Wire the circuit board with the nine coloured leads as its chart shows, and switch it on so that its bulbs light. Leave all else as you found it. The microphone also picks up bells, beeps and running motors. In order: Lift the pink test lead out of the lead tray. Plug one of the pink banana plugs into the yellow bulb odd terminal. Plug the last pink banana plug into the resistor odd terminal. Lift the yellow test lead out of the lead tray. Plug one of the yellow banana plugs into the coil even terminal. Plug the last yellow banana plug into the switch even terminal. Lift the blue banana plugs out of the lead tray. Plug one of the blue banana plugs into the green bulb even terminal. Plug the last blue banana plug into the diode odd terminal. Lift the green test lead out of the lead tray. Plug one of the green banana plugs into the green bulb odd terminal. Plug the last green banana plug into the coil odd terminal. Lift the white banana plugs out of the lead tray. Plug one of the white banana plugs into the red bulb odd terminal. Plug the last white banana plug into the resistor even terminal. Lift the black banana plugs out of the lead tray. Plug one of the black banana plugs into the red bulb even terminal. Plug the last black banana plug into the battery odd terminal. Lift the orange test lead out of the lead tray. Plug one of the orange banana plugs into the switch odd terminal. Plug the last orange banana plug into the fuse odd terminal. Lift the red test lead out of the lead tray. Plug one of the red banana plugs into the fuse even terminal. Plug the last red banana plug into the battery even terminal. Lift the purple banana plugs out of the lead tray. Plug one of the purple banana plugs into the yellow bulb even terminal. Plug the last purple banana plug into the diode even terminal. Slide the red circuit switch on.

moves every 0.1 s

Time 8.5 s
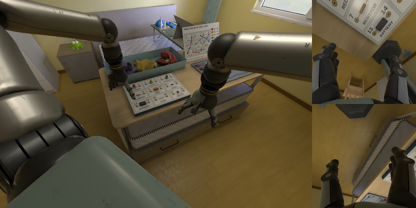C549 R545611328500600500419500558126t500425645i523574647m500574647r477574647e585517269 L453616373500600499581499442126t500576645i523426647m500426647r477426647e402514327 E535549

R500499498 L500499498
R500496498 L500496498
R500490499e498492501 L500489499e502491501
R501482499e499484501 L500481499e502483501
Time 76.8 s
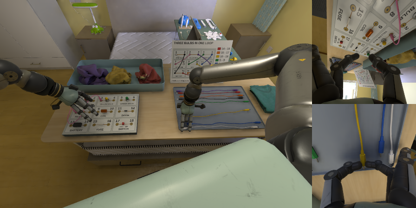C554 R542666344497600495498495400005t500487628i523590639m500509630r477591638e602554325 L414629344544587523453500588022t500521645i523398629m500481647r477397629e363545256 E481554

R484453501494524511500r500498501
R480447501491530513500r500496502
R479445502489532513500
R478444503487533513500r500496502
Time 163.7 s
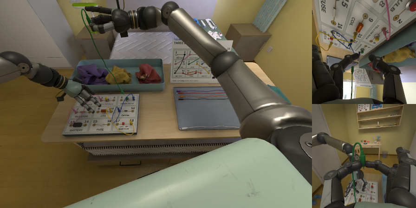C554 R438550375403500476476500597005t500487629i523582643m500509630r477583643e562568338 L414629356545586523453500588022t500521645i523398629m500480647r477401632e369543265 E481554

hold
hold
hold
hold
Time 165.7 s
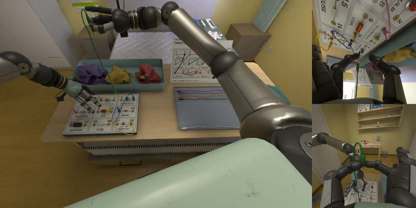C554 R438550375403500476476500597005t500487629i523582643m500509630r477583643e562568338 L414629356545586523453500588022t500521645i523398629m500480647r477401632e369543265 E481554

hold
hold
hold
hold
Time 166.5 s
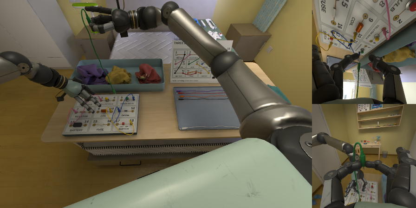C554 R438550375403500476476500597005t500487629i523582643m500509630r477583643e562568338 L414629356545586523453500588022t500521645i523398629m500480647r477401632e369543265 E481554

hold
hold
hold
hold
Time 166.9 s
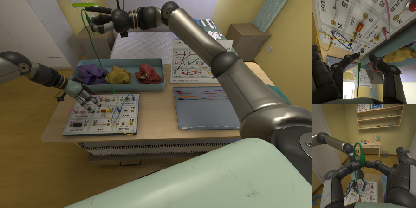C554 R438550375403500476476500597005t500487629i523582643m500509630r477583643e562568338 L414629356545586523453500588022t500521645i523398629m500480647r477401632e369543265 E481554

hold
hold
hold
hold
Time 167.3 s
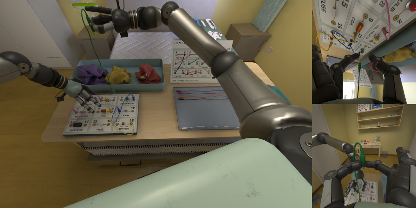C554 R438550375403500476476500597005t500487629i523582643m500509630r477583643e562568338 L414629356545586523453500588022t500521645i523398629m500480647r477401632e369543265 E481554

hold
hold
hold
hold
L507498499499493501500t500502500m500498500
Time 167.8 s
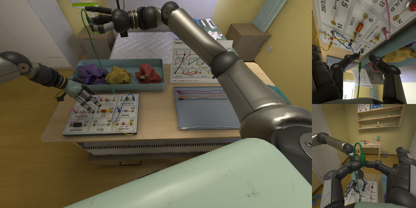C554 R438550375403500476476500597005t500487629i523582643m500509630r477583643e562568338 L414629356545586523453500588022t500521645i523398629m500480647r477401632e369543265 E481554

L515498499498485502500t500505500m500496500
L524498499498476503500m500496500
L532497500498468503500r500496496
L537497500498462502500
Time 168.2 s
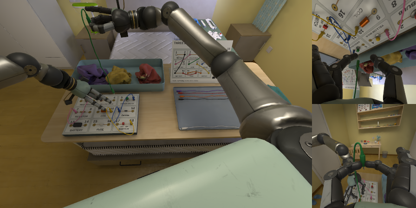C554 R438550375403500476476500597005t500487629i523582643m500509630r477583643e562568338 L423628356531589534426501567030t500525645i523397629m500477647r477401632e369544265 E481554

L539498501499460501500
L535498505502461500500r500496496e523499529
L528499509504464499500
L518499509504472499500
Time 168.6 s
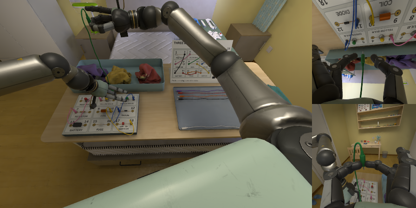C554 R437550375403500476476500597005t500487629i523582643m500509630r477583643e561568338 L436627359508588547402500517031t500526645i523397629m500476647r477401633e377544276 E481554

L510500508503481499500r500496496
L503499505501490499500
hold
Lr500496496
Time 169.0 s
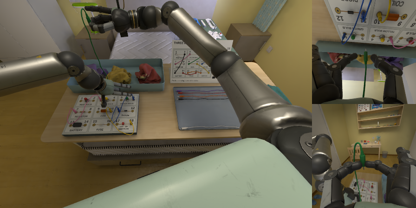C554 R437550375403500476476500597005t500487629i523582643m500509630r477583643e561568338 L439627361500587550400501499031t500526645i523397629m500476647r477402633e382545281 E481554

hold
R501499498 Lt500499500m500502500
L499500504501501501500t500496500m500505500
L496500508m500505500
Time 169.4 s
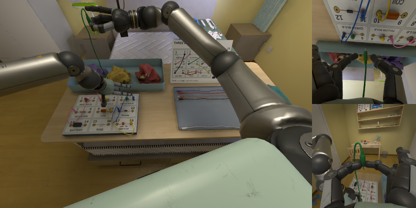C554 R438550375403500476476500597005t500487629i523582643m500509630r477583643e561568338 L438628363500586550400500500027t500524645i523397629m500479647r477402633e382545281 E481554

L497500508t500496501m500505500
L499499504t500496501m500505500
L500499501t500496500m500505500
Lt500494500m500505500
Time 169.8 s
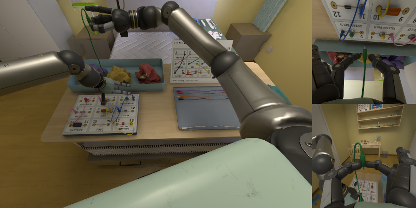C554 R438550375403500476476500597005t500487629i523582643m500509630r477583643e561568338 L438628365500586550400500500017t500520645i523397629m500485647r477402633e383545281 E481554

Lt500494500m500506500
Lt500495500m500506500
Lt500495500m500506500
Lt500499499m500501499
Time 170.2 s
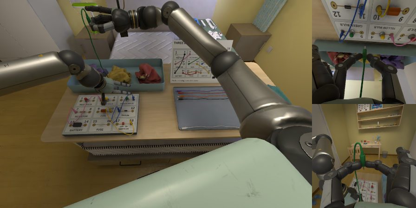C554 R438550375403500476476500597005t500487629i523582643m500509630r477583643e561568338 L438628365500586550400500500008t500515645i523397629m500489648r477402633e383545281 E481554

Lt500491496i500502502m500514493r500497497
Lt500483492i500505504m500526485r500499500
Lt500477488i500506505m500534479r500503502
Li500506505r500505504
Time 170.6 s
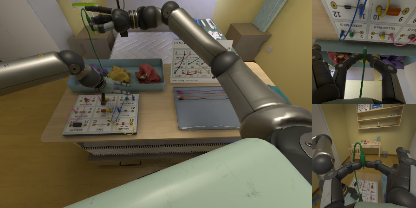C554 R438550375403500476476500597005t500487629i523582643m500509630r477583643e561568338 L438628365500586550400500500004t500513644i523402633m500491646r477404635e383545281 E481554

R501500499 Li500506505r500506505
R506505500 L501500501499504500500i500507505r500507505
R514513503 L502503504498510500500i500507505r500505503
R525524507 L503507509498518500500i500507504r500503502
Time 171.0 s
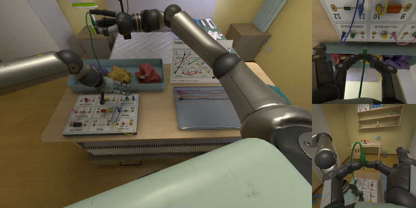C554 R440553376403500476476500597005t500487629i523582643m500509630r477583643e564570338 L438629366503587549400500507004t500513644i523409638m500491646r477411640e383546281 E481554

R534533509 L503510512498525500500i500507504r500504502
R539540511e525510493 L504514513498528499500i500507504r500505503
R540541511e524507493 L504517512499526498500i500507504r500504502
R543543512 L503523508500519498500i500507503r500504502
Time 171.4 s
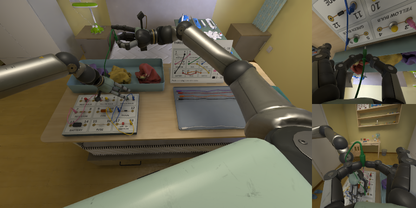C554 R458571382403500476476500597005t500487629i523582643m500509630r477583643e575575334 L440636372524588540412502547004t500513644i523418643m500491646r477416642e383549282 E481554

R543544512 L501527503501510499500e506514506
R542543512 L500528500501504500500i500503501r500503501
R541542511 L500524499r500503501
R539540511499500500500 L500517498500500500500r500503501
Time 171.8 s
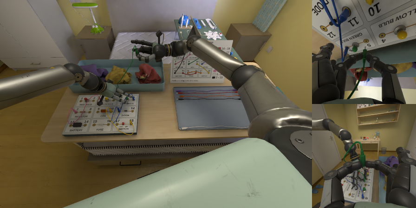C554 R477590387403500476476500597005t500487629i523582643m500509630r477583643e582577331 L441648372526588539415502552004t500513644i523422645m500491646r477420644e385555283 E481554

R536537510 L499509499r500503501
R527528507 L499504498
R517517504
R508508501
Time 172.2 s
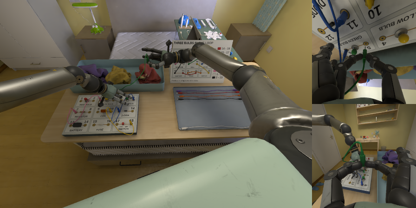C554 R488601391403499476476501597005t500487629i523582643m500509630r477583643e583577330 L440650372526588539415502552004t500513644i523422645m500491646r477422645e385557283 E481554

hold
hold
hold
hold
hold
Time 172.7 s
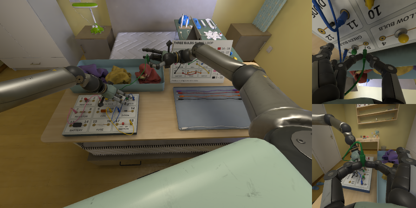C554 R488602391403499476476500597005t500487629i523582643m500509630r477583643e583577331 L440650372526588539415502552004t500513644i523422645m500491646r477422645e385557283 E481554

R498499497
R497499497 L500499499
hold
hold
hold
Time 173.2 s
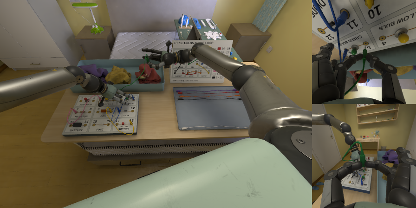C554 R487602391403500476476500597005t500487629i523582643m500509630r477583643e583577331 L441650372526588539415502552004t500513644i523422645m500491646r477422645e385557283 E481554

L498503499500500499500
L497507499499501498500
L498508500
L501506502500500499500
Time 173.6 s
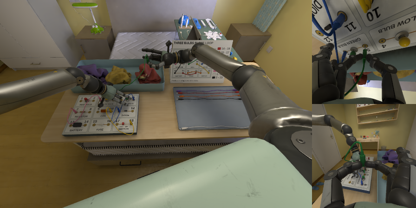C554 R487602391403500476476500597005t500487629i523582643m500509630r477583643e583577331 L440652373528588538415505553004t500513644i523422645m500491646r477422645e386558284 E481554

L502504502
L502503502
L501504500
L500506498
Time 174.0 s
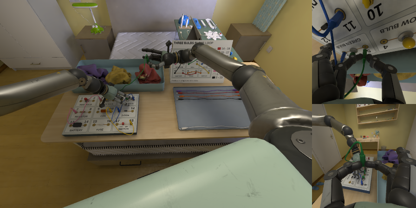C554 R487602391403499476476500597005t500487629i523582643m500509630r477583643e582577331 L441654374529588538415505552004t500513644i523422645m500491646r477422645e387560285 E481554

hold
hold
hold
L499505498
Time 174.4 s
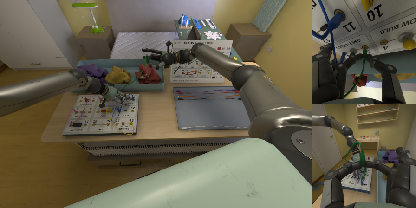C554 R487602391403499476476500597005t500487629i523582643m500509630r477583643e582577331 L441655374529588538415505552004t500513644i523422645m500491646r477422645e387560285 E481554

L499507497
L498509497
L498511497
L498513496
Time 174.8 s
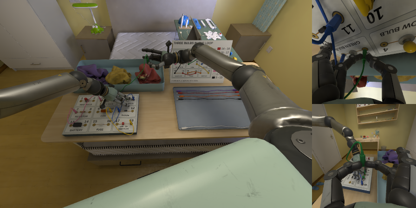C554 R487602391403499476476500597005t500487629i523582643m500509630r477583643e582577331 L440657374529587539415505552004t500512644i523422645m500491646r477422645e387562285 E481554

L498514496
hold
hold
L499508497
L499506497t500486493i500494497m500524487r500494497
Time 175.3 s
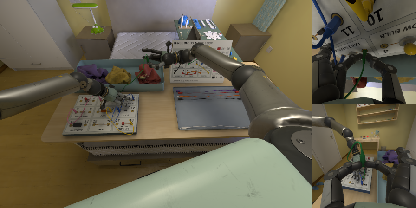C554 R487602391403499476476500597005t500487629i523582643m500509630r477583643e582577331 L440657374529587539415505552004t500512643i523422645m500491646r477422645e387562285 E481554

L499502498t500499499i500483491m500505497r500483491
L499496497t500508501i500480488m500492500r500480488
L498488496t500509501i500484490m500490501r500484490
R500498496 L496478493t500509501i500490492m500489501r500489491e493487496
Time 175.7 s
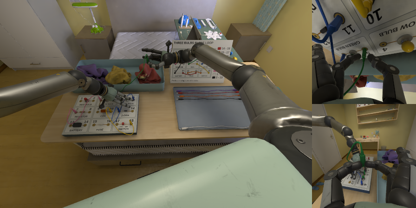C554 R487602391403499476476501597005t500487629i523582643m500509630r477583643e582577330 L440654372528588538415505552017t500519644i523401633m500483646r477401633e386561283 E481554

R498498489 L493468485t500505501i500494495m500494501r500494495e486479490
R495498481 L487462477t500501500m500498500r500497497
R491499470 L482457469m500501500
R488499460 L478455462500501500500
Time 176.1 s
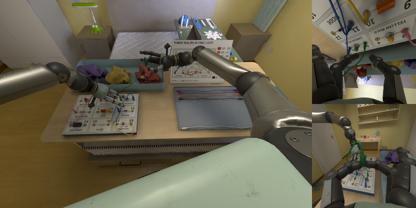C554 R484601382403500476476501597005t500487629i523582643m500509630r477583643e588581327 L434638362528588539415504552024t500522645i523398629m500480646r477400631e377551275 E481554

R487500453e524519479 L483456459500504500500r500497497
R486500450501500500500e522517479 L493458460499509500500
R486499451 L511460465499517501500
R487500453500500500500 L526461471499524502500
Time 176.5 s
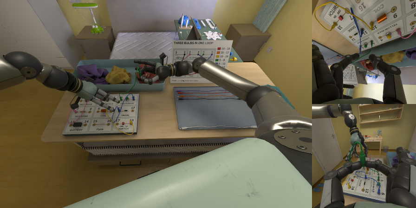C554 R479601364403500476476500597005t500487629i523582643m500509630r477583643e598589317 L433622348533588535423504563023t500521645i523397629m500481646r477400631e367542263 E481554

R487500454 L536461474500528501500e507476504
R486500452 L541461474501530500500e509475506
R486500453 L543461473502530499500
R488500457 L541462474502530499500
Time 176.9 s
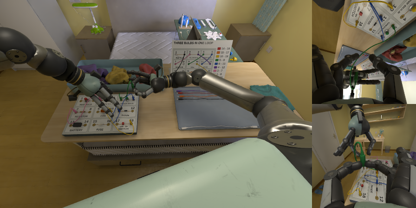C554 R472602341403500476476500597005t500487629i523582643m500509630r477583643e603594310 L451603335545588518461501592023t500521645i523397629m500481646r477400631e370531264 E481554

R491500467 L531470480502523499500
R494500477 L521481487501515498500
R496500488 L509491494500507498500
L502497498
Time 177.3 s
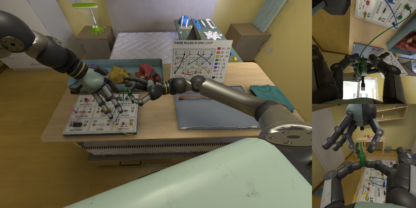C554 R469602334403500476476500597005t500487629i523582643m500509630r477583643e604597307 L458596330549587510479500598023t500521645i523397629m500481646r477400631e372527266 E481554

L500499499500501500500
hold
hold
hold
hold
